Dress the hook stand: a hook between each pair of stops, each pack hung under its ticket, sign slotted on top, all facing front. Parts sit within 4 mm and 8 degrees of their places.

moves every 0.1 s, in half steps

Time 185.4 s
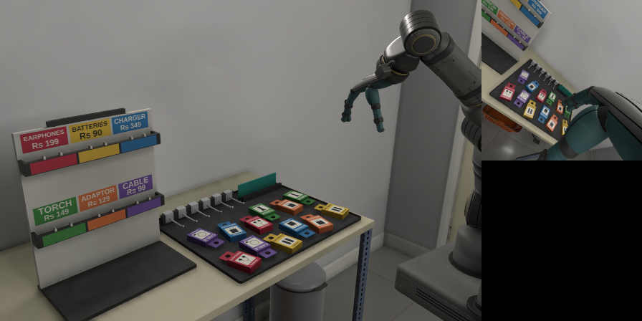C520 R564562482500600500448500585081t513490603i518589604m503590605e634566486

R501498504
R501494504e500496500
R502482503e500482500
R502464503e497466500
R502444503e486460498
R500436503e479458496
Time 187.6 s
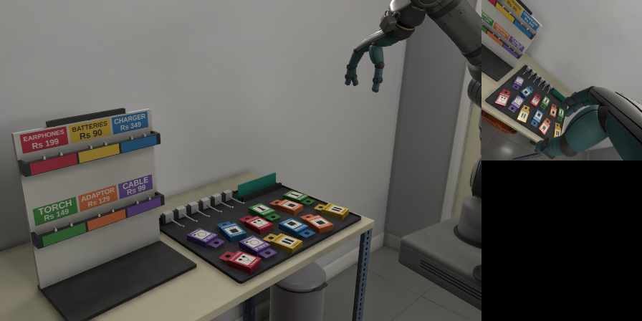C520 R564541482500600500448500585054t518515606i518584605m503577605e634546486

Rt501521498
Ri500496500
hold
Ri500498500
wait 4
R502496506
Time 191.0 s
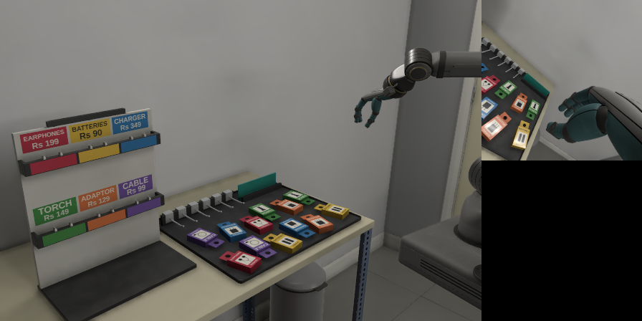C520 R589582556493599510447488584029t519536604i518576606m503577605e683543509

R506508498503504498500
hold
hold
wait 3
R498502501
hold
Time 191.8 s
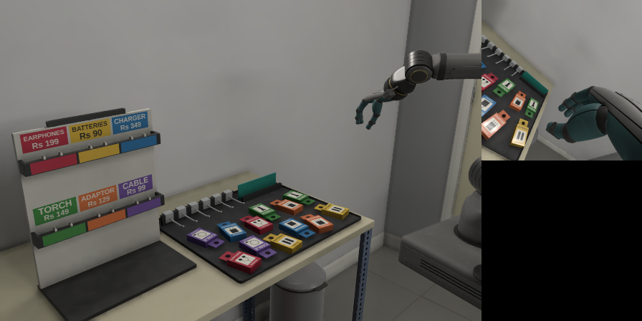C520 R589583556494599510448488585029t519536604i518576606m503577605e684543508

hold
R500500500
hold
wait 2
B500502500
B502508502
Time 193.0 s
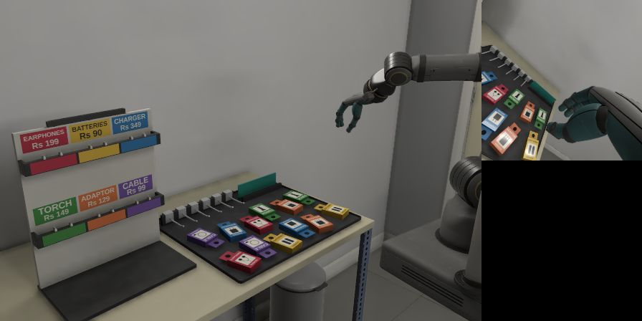C520 R571583547493599510446488583029t519536604i518576606m503577605e669543503

B512560514
B514565516
B514569517
B514572517
B515573517
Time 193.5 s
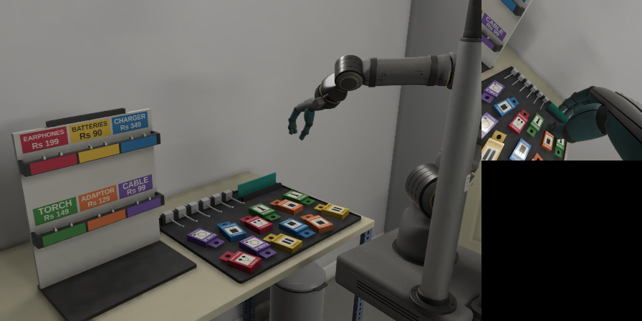C520 R536583530493599509441488580029t519536604i518576606m503577605e637543492

B515574518
B515573518
B514570517
B514566516
B512561515
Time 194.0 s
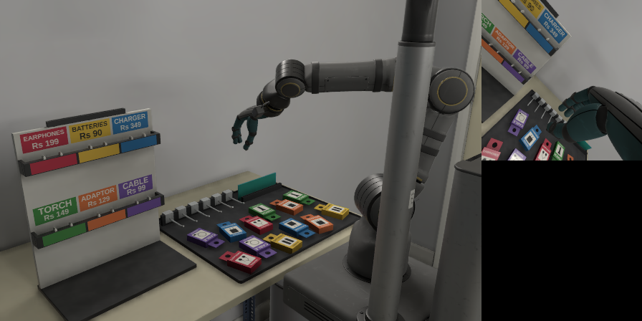C520 R500583509492599509436488576029t519536604i518576606m503577605e603543477

B511555513
B510547511
B509539509
B507531507
B504521505
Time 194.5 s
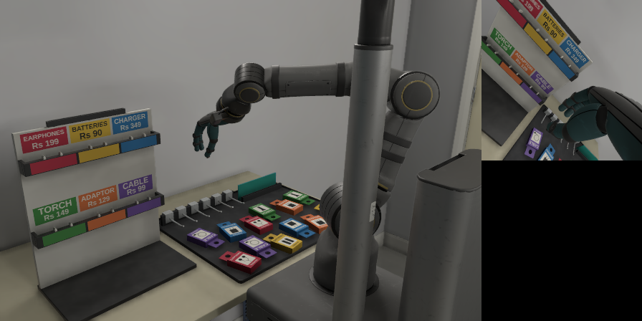C520 R480583496492599509434488574029t519536604i518576606m503577605e582544467

B502511503
hold
hold
hold
hold
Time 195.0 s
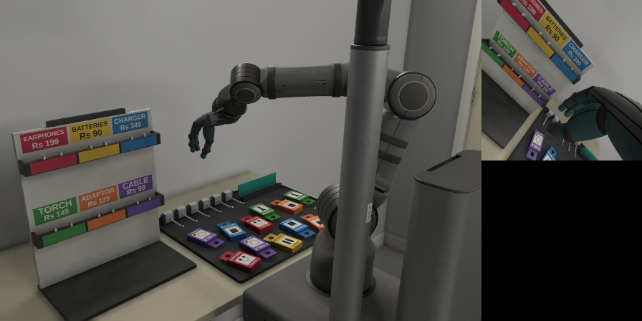C520 R479583495492599509434488574029t519536604i518576606m503577605e580543466

R479518538501504494500
R459536576502506489500
R443554608502510486500
R442558619503510488500
R449560621504510489500
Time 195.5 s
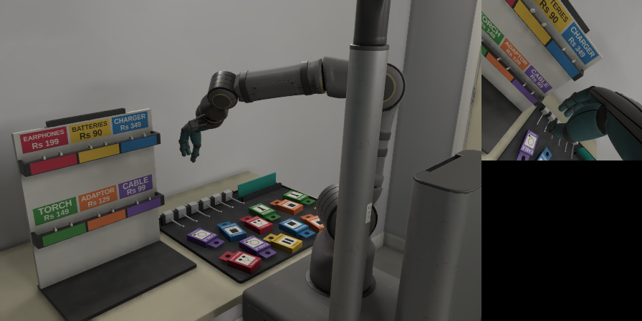C520 R470591511500600510437493577029t519536604i518576606m503577605e566539465

R457562625506508491500
R468562627506508491500
R477562630505506494500
R492560632506504498500
R500560633506502501500
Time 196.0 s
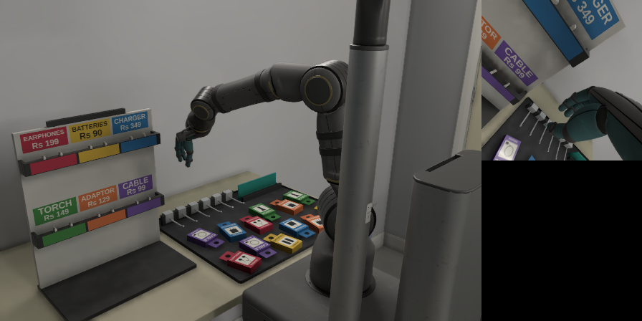C520 R465604537506599513440494579029t519536604i518576606m503577605e541539465

R510560633506502501500
R517560632504502502500
R522562632504500505500
R526562631504498505500
R532562629503496508500
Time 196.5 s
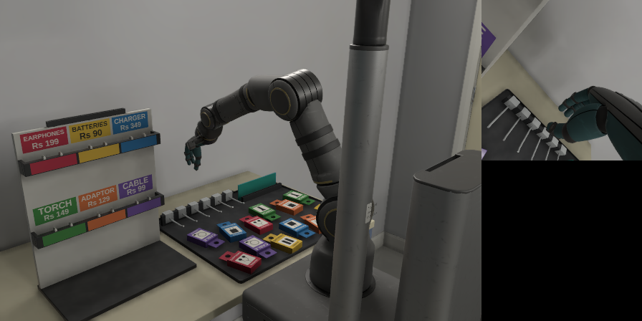C520 R468616564505599515440491579029t519536604i518576606m503577605e527545476

R535564626503496508500
R538564624503496510500
R540566623503494510500
R545568619502492513500
R548572617504492515500
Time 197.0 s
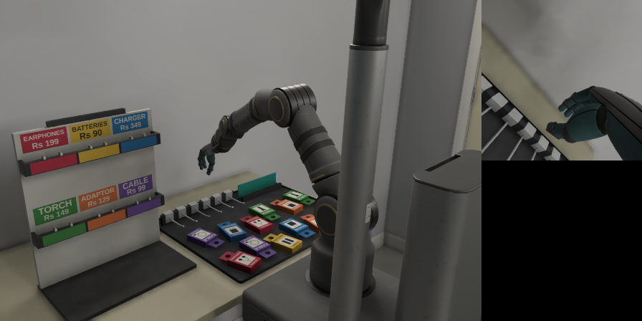C520 R475630589498599516437486576029t519536604i518576606m503577605e528556497

R554574612504492519500
R558576607506492521500
R561580601507492522500
R561586591508492521500
R549586568509496518500
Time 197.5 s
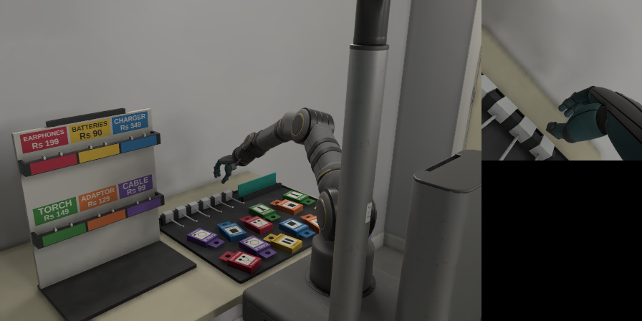C520 R486647610484597520435475572029t519536604i518576606m503577605e544575518

R531582542507498512500
R514556519
hold
R501508502
hold
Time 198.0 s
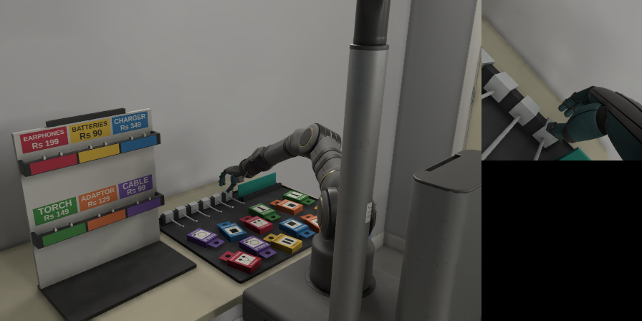C520 R489656614480596522436471571029t519536604i518576606m503577605e550587523

hold
hold
hold
R500498497
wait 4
R500512500
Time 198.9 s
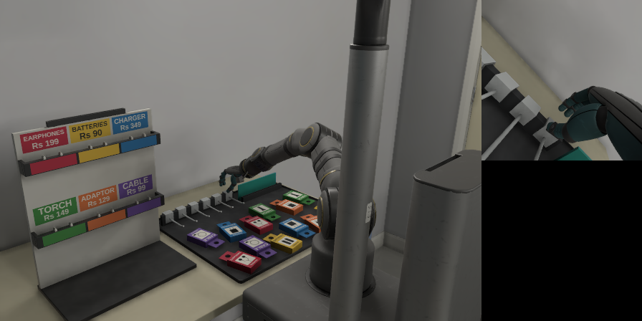C520 R489656613480596522436471571029t519536604i518576606m503577605e550586523

R503526500500502500500
R504536499
R504538499
R502526499
hold
